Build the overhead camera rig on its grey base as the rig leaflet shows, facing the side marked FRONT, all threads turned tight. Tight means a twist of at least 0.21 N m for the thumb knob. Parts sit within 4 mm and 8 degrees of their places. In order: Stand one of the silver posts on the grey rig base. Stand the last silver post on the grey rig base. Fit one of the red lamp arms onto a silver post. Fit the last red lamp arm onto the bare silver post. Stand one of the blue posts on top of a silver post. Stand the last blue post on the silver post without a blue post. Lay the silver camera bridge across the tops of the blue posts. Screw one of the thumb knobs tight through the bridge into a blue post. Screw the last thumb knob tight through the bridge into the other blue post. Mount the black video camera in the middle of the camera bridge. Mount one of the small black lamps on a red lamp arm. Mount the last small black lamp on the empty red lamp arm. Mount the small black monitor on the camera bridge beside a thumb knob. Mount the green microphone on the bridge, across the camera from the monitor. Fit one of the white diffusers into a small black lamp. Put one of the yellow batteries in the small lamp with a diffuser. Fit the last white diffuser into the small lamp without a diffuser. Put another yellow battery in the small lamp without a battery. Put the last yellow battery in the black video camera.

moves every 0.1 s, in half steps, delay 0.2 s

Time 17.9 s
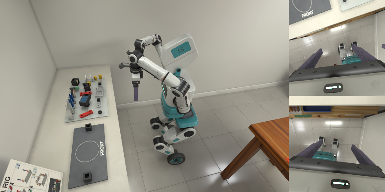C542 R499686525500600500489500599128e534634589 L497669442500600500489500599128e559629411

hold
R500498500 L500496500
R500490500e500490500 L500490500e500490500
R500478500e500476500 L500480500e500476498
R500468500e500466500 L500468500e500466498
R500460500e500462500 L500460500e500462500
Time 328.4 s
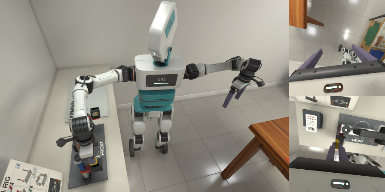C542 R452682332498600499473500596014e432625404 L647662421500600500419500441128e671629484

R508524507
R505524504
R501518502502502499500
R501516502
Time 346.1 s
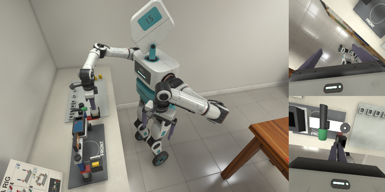C542 R429688421499600500474500597005e431622496 L528662362500600500412500547128e594629367

R500522500
R500510500
R500504502
hold
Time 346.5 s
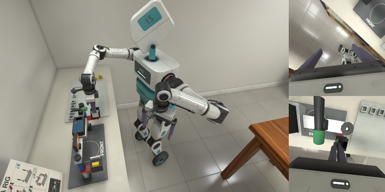C542 R429695421499600500474500597005e430624496 L528662362500600500412500547128e594629367

hold
R500500500502500500513
hold
hold
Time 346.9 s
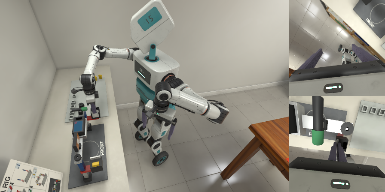C542 R429696421499600500474500597005e430625496 L528662362500600500412500547128e594629367

hold
hold
hold
R500496500
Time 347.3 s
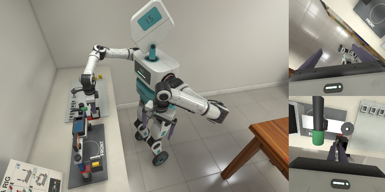C542 R429696421499600500474499597018e430625496 L528662362500600500412500547128e594629367

R498478502
R496460508500502500516
R491464530500506500500
R484482559500510500500
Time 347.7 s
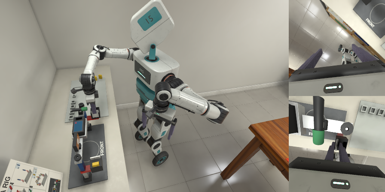C542 R429694421499600500474499597018e430624496 L528662362500600500412500547128e594629367

R473504589500516498500
R468520609500522498500
R466526619500522500500e468498617
R466526623500522500500e478502619
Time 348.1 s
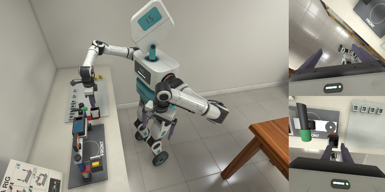C542 R425690433499600500482500598034e425621509 L528662362500600500412500547128e594629367

R466526623502524498500e486510619
R464528623502524498500e496518614
R464528621502522500500e504524614
R466528621502522500500e514526612
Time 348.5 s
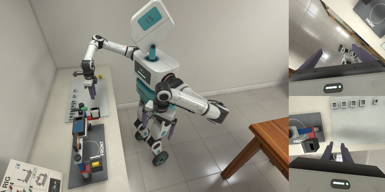C542 R418695460499600499500501600034e419622536 L528662362500600500412500547128e594629367

R464526623502522498500e524526609
R464526623502522498500e532532605
R466526621502524500500e539536601
R466528621502524500500e545536591
